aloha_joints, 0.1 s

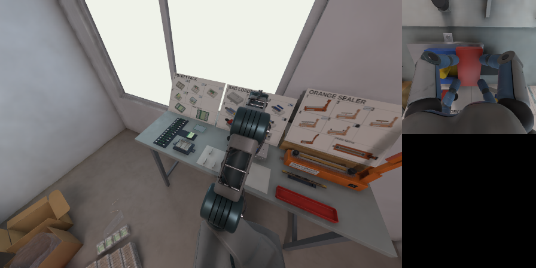R joints -51 68 34 77 1 69 -45, 599 -2 926, 0 0 -100, 89 46 0, 67, tips 0 -43 157, 43 0 157, 0 43 157, -43 0 157. Torso joints 547. Base. Camera 20 175 1520, 69 11 -71, 15 -99 0
[-0.897, 1.187, 0.587, 1.351, 0.010, 1.204, -0.779, 0.42, 0.000, -0.043, 0.157, 0.043, 0.000, 0.157, 0.000, 0.043, 0.157, -0.043, 0.000, 0.157, 0.547, 0.000, 0.000, 0.000]

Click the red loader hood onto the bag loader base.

[-0.897, 1.186, 0.596, 1.355, 0.009, 1.192, -0.778, 0.32, 0.000, -0.033, 0.155, 0.027, 0.000, 0.153, 0.000, 0.027, 0.153, -0.027, 0.000, 0.153, 0.546, 0.000, 0.000, 0.000]
